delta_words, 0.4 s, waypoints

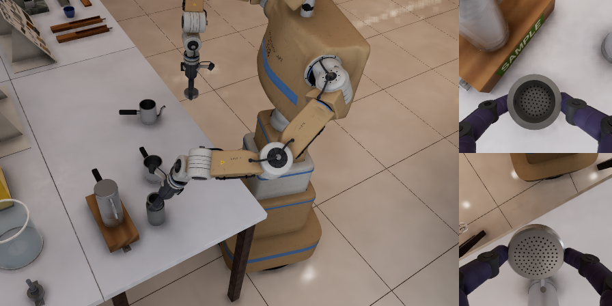R -76 1059 1281, 0 100 0, 1 0 -100, 53, tips 0 -35 146, 0 35 146. L -157 1093 769, -46 88 14, 34 3 94, 39, tips 0 27 146, 0 -28 146. Base. Camera 1965, 5 74 67, 100 -7 0

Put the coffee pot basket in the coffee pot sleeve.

R right 0 close 15t500518496i500472493 L right 1 up 1 tipaway 0 close 13t500501500i500499500
